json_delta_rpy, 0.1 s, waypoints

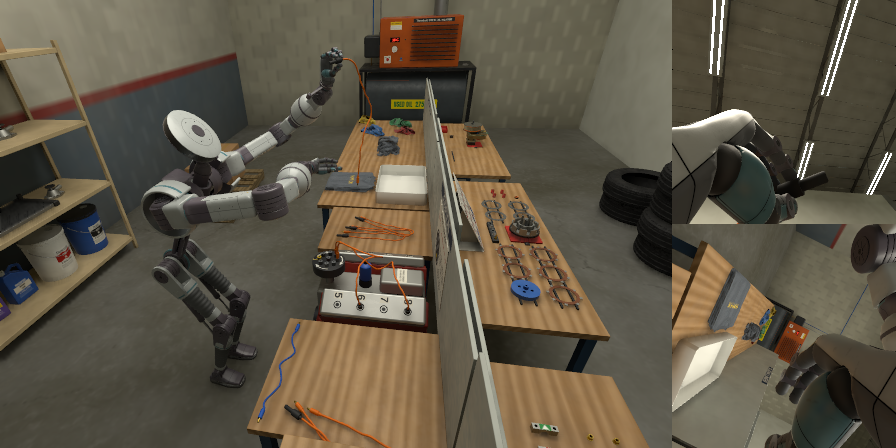R 649 385 437, 86 49 -15, -50 87 0, 50, tips 21 23 153, 34 93 154, 9 93 155. L 689 332 947, 68 -69 26, 19 -19 -96, 12, tips 21 -40 153, 35 -74 155, 8 -72 154. Base. Camera 999 -1333 1148, -18 84 -52, 98 18 -4

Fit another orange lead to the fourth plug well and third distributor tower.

{"right": {"position": {"x": 11.7, "y": -8.0, "z": -10.0}, "rotation": {"roll": -1.0, "pitch": -0.2, "yaw": 5.0}, "grip": 0.35, "thumb": {"thumb_x": 0.0, "thumb_y": 5.0, "thumb_z": 0.0}, "index": {"index_x": 0.0, "index_y": -5.0, "index_z": 0.0}, "middle": {"middle_x": 0.0, "middle_y": -5.0, "middle_z": 0.0}}, "left": {"position": {"x": -0.2, "y": -0.6, "z": -0.1}, "rotation": {"roll": 0.1, "pitch": -0.1, "yaw": 0.0}, "grip": 0.00, "thumb": {"thumb_x": 5.1, "thumb_y": -33.7, "thumb_z": -13.9}, "index": {"index_x": -3.9, "index_y": 18.6, "index_z": -7.1}, "middle": {"middle_x": -0.4, "middle_y": 15.5, "middle_z": -7.8}}, "base": {"forward": 0.5, "left": -0.4, "turn_left": 0.0}}
